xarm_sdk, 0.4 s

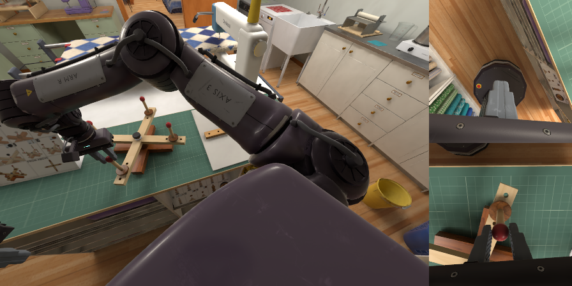R 559 49 201, -1 1 -100, 35 94 1, 24. L 384 266 263, 0 0 -100, 50 -86 0, 0. Base. Head -44 54. Camera 109 -48 655, 42 -41 -81, -69 -72 0
right.set_servo_cartesian([558.5, 48.9, 201.4, 179.7, -0.9, 159.4])
right.set_gripper_position(189)
left.set_servo_cartesian([384.4, 266.1, 262.7, 179.9, -0.1, 30.3])
left.set_gripper_position(0)
base.move(0.0, 0.0, 0.0)
head.move(-43.8, 54.1)

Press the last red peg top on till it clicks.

right.set_servo_cartesian([558.0, 49.5, 196.7, 179.6, -0.9, 159.4])
right.set_gripper_position(326)
left.set_servo_cartesian([384.3, 266.0, 262.7, 179.9, -0.1, 30.3])
base.move(0.0, -0.1, 0.0)
